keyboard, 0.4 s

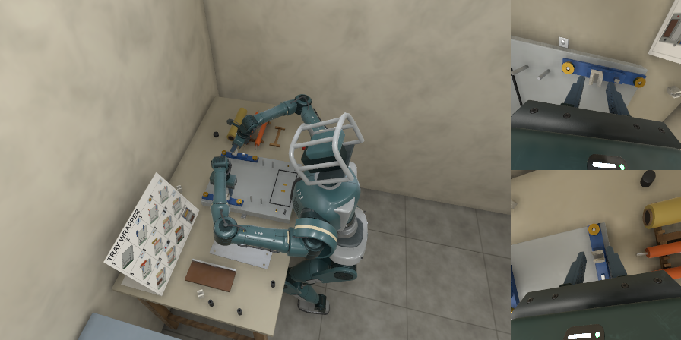R -168 1214 1126, -45 88 12, 26 1 97, 37. L -194 1214 842, -1 100 1, -96 -2 27, 40. Base. Camera 1334, -4 78 62, 100 5 0

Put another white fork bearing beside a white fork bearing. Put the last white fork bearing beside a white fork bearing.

R> a52 r9 s35 q6 j2 z3 L> a14 r15 s68 i2 e10 l4
